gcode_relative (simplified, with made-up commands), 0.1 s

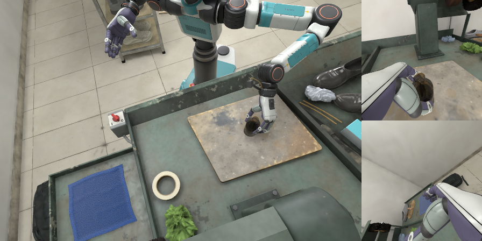R 549 -65 402, 73 67 -10, 60 -71 -38, 93, tips 15 -10 122, 21 103 119, 4 105 123, -13 105 119, -28 101 98. L 494 432 74, 40 -33 -85, -63 -78 1, 47, tips 16 -15 122, 21 -77 123, 4 -77 123, -12 -71 119, -28 -73 108. Camera 952 431 904, -38 -30 -87, -45 89 -11

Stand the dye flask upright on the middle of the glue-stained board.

T2 G91 G1 X0.0 Y0.0 Z0.0 A0.0 B0.0 C0.0 S33.5
T2 M100 (thumb) 0.5 6.5 1.0
T2 M100 (index) 0.0 -2.6 0.0
T2 M100 (middle) 0.0 -4.6 1.0
